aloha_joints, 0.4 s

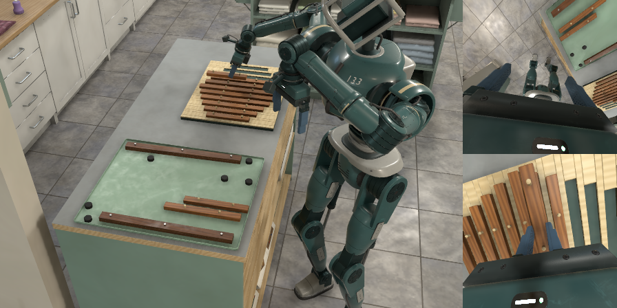R joints 92 132 -112 94 84 -50 7, 119 -705 83, 25 -23 -94, -68 -73 -1, 25. L joints 115 31 -75 94 -64 115 -108, 398 123 447, 0 0 -100, 0 -100 0, 110. Torso joints 485. Base. Camera 1110 1103 1297, -37 -68 -63, -87 49 -1
[2.003, 0.542, -1.301, 1.646, -1.125, 2.006, -1.884, 1.00, 1.613, 2.312, -1.961, 1.644, 1.473, -0.865, 0.125, 0.23, 0.485, 0.000, 0.000, 0.000]

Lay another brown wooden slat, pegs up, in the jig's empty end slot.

[2.007, 0.539, -1.300, 1.639, -1.122, 2.010, -1.886, 1.00, 1.661, 2.402, -1.939, 1.388, 1.674, -0.914, -0.308, 0.00, 0.482, 0.000, 0.000, 0.000]
